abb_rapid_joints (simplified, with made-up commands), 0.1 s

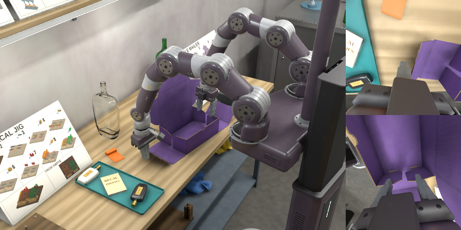R joints -11 47 22 88 -2 22 -77, 468 -112 873, 2 -1 -100, 100 -1 2, 64. L joints 15 52 26 78 7 24 -22, 469 287 837, 0 -6 -100, 0 -100 6, 0. Torso joints 776. Base. Camera -523 1204 1882, 57 -63 -53, -74 -67 -1
T_ROB_R: MoveAbsJ [-10.8,46.6,22.4,88.4,-1.5,21.5,-77.0], v10, fine, tool0;
T_ROB_R: g_MoveTo 64.5;
T_ROB_L: MoveAbsJ [15.0,52.0,26.3,78.5,7.4,24.4,-21.8], v10, fine, tool0;
T_ROB_L: g_MoveTo 0.0;
Set_torso [775.8];
Set_base [0.0,0.0,0.0];

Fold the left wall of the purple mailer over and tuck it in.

T_ROB_R: MoveAbsJ [-10.6,48.6,22.2,86.9,0.0,22.1,-78.9], v80, fine, tool0;
T_ROB_R: g_MoveTo 65.5;
T_ROB_L: MoveAbsJ [14.7,56.1,26.6,75.6,7.4,22.8,-22.0], v300, fine, tool0;
Set_base [-0.1,0.0,0.0];
